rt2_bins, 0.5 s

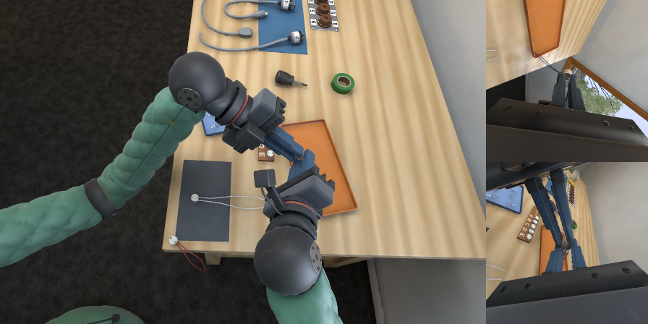R 813 -3 167, 80 48 -36, 52 -25 82, 16. L 802 19 181, 43 -76 -49, 50 -25 83, 7. Camera 546 -77 643, 33 27 -90, 75 -65 9

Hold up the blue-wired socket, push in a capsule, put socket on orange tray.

0 128 128 128 128 128 128 254 134 125 123 128 128 128 254
